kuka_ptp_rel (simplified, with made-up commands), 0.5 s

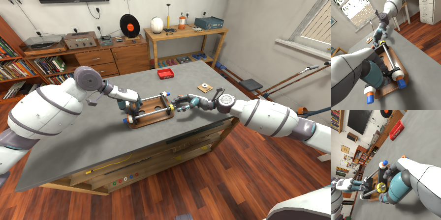R joints 50 67 -42 112 -47 28 -155, 618 -174 58, -18 98 -11, 93 13 -33, 56, tips 22 20 154, 34 97 154, 9 97 155. L joints 78 43 -49 114 82 -77 -25, 628 71 61, 0 0 -100, -14 99 0, 7, tips 22 -43 153, 30 -70 155, 6 -72 154. Torso joints 412. Camera 220 -17 520, 63 -14 -76, -22 -98 0

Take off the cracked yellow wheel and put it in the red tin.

R: PTP_REL {A1 3.02, A2 -0.49, A3 -3.95, A4 1.56, A5 -2.49, A6 -2.80, A7 2.71}
R: GRIP(36.7)
R: SET_thumb({thumb_x -0.8, thumb_y 6.8, thumb_z 0.0})
R: SET_index({index_x 0.0, index_y -8.1, index_z 0.0})
R: SET_middle({middle_x 0.0, middle_y -8.5, middle_z 0.0})
L: PTP_REL {A1 0.09, A2 -0.02, A3 0.02, A4 0.03, A5 0.01, A6 -0.06, A7 0.06}
L: GRIP(0.0)
